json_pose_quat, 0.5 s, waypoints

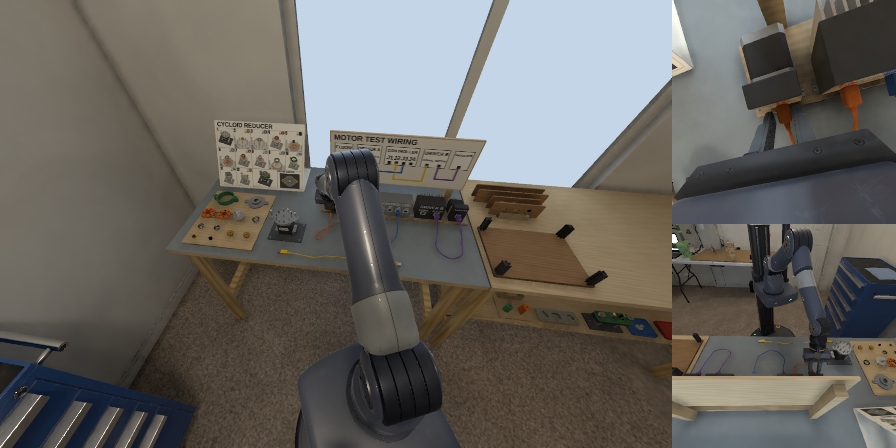R 726 -106 55, 40 -19 -90, -45 -89 -1, 27. Base. Camera 17 127 762, 63 -23 -74, -33 -94 0
{"arm": {"position": [0.726, -0.106, 0.055], "rotation": [0.047, 0.947, -0.229, 0.223], "gripper": 0.027}, "base": [0.000, 0.000, 0.000]}

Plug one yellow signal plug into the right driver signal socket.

{"arm": {"position": [0.719, -0.103, 0.069], "rotation": [0.049, 0.944, -0.241, 0.221]}, "base": [0.000, 0.000, -0.001]}
